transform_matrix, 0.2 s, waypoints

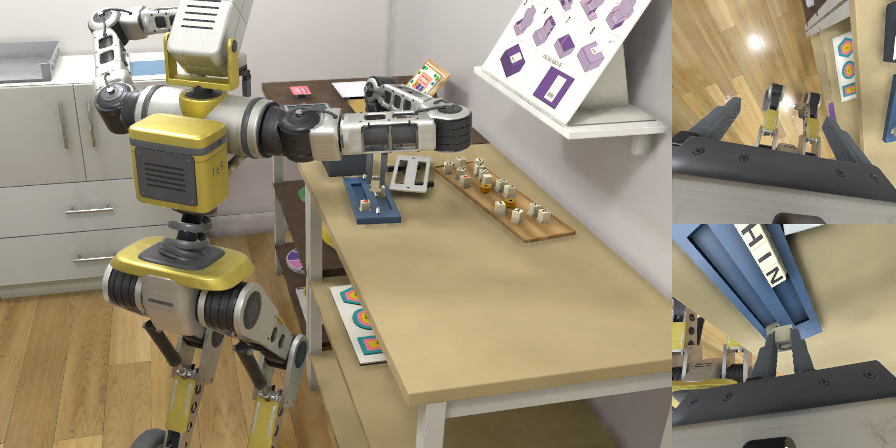R 281 -308 81, -25 -6 -97, 23 -97 0, 19. L 323 111 210, 0 0 -100, 0 -100 0, 110. Base. Camera -1329 -827 792, 84 32 -44, 36 -93 1
right matrix: 0.942 0.225 -0.248 0.281 0.217 -0.974 -0.059 -0.308 -0.255 0.002 -0.967 0.081; gripper: 0.019
left matrix: 1.000 0.002 0.000 0.323 0.002 -1.000 -0.001 0.111 0.000 0.001 -1.000 0.210; gripper: 0.110
base: 0.000 0.000 0.000

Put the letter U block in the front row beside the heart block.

right matrix: 0.901 0.359 -0.242 0.276 0.348 -0.933 -0.087 -0.294 -0.257 -0.006 -0.966 0.077; gripper: 0.010
